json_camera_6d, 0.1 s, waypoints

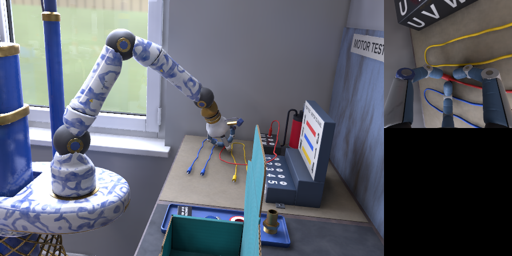R 137 68 1373, 39 69 61, -65 68 -34, 22, tips 0 -19 133, 16 10 133, -17 10 132. Base. Camera 496, 6 -95 -31
{"arm": {"position": [0.137, 0.068, 1.373], "rotation": [0.648, 0.268, -0.713, -0.654, 0.676, -0.340], "gripper": 0.022, "thumb": [0.000, -0.019, 0.133], "index": [0.016, 0.010, 0.133], "middle": [-0.017, 0.010, 0.132]}, "base": [0.000, 0.000, 0.000]}

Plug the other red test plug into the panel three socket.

{"arm": {"position": [0.138, 0.072, 1.378], "rotation": [0.646, 0.269, -0.715, -0.655, 0.675, -0.338], "gripper": 0.024, "thumb": [0.000, -0.019, 0.133], "index": [0.017, 0.010, 0.133], "middle": [-0.017, 0.010, 0.132]}, "base": [0.001, 0.000, -0.001]}
